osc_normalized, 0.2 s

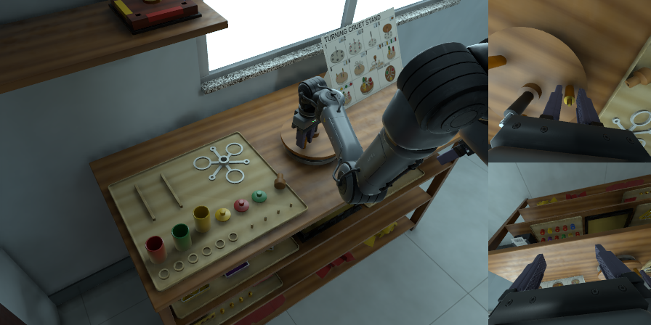R 287 -158 144, 40 14 -91, -34 94 0, 94. L 499 234 78, 1 0 -100, -48 88 -1, 29. Base. Camera -324 625 923, 67 -15 -73, -22 -98 0

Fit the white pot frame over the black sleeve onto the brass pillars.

[0.000, 0.000, 0.000, 0.000, 0.000, 0.000, -1.00, 0.000, 0.001, 0.023, 0.000, 0.000, 0.000, 0.38, 0.000, 0.000, 0.000]
